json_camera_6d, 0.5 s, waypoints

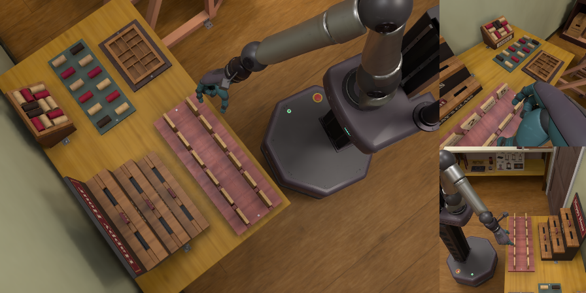R -23 -125 1292, -5 69 72, -84 -42 34, 41, tips 15 8 125, 16 85 125, 6 44 75, -10 40 66, -21 39 60. Base. Camera 1465, 0 -20 -98
{"arm": {"position": [-0.023, -0.125, 1.292], "rotation": [-0.539, 0.591, -0.600, -0.841, -0.423, 0.339], "gripper": 0.041, "thumb": [0.015, 0.008, 0.125], "index": [0.016, 0.085, 0.125], "middle": [0.006, 0.044, 0.075], "ring": [-0.010, 0.040, 0.066], "little": [-0.021, 0.039, 0.060]}, "base": [0.000, 0.000, 0.000]}

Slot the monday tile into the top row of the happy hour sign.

{"arm": {"position": [-0.044, -0.086, 1.418], "rotation": [-0.633, 0.362, -0.684, -0.612, -0.776, 0.155], "gripper": 0.041, "thumb": [0.015, 0.009, 0.125], "index": [0.016, 0.085, 0.125], "middle": [0.006, 0.044, 0.075], "ring": [-0.010, 0.040, 0.066], "little": [-0.021, 0.039, 0.060]}, "base": [0.000, 0.000, 0.000]}
